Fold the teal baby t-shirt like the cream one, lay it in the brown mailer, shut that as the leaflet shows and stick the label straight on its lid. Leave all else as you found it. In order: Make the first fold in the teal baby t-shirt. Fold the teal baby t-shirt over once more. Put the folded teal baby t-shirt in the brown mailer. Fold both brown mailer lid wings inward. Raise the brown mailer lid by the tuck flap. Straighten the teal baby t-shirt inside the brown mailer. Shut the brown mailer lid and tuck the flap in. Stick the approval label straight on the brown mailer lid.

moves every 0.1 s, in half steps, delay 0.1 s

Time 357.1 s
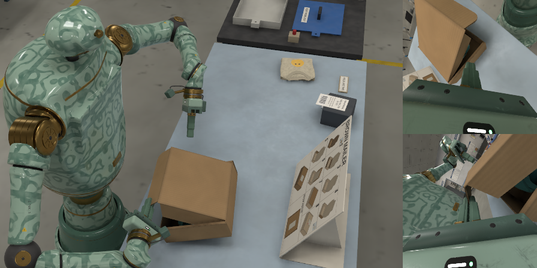C541 R460802522513499599567574492002e385780456 L488794587492582443477554581000e474750688

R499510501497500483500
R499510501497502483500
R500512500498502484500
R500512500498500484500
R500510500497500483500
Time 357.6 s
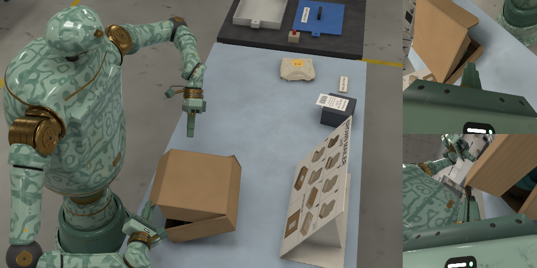C541 R459805522513499599577564491002e385782457 L488794587492582443477554581000e474750688

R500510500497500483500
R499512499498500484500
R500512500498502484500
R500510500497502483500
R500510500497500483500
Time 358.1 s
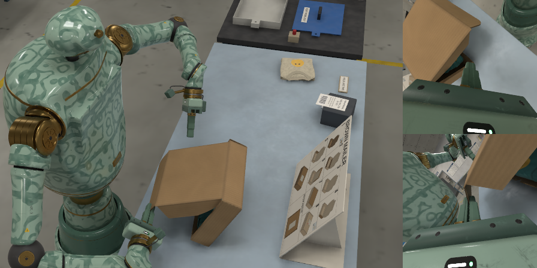C541 R459808522513499599585552490002e385783459 L488794587492582443477554581000e474750688

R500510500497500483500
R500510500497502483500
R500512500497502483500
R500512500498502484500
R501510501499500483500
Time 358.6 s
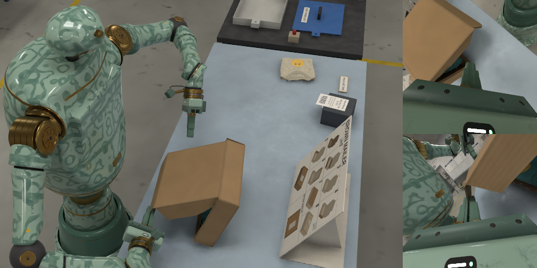C541 R459811522513499599592539489002e386785460 L488794587492582443477554581000e474750688

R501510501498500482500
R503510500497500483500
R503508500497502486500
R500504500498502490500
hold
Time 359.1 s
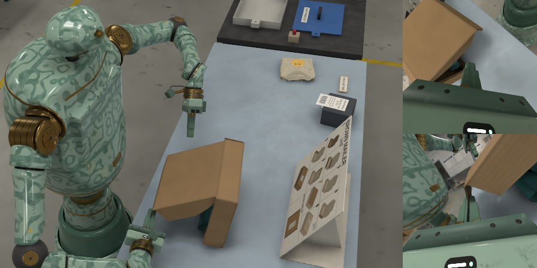C541 R460814522513500599596527488002e386786461 L488794587492582443477554581000e474750688

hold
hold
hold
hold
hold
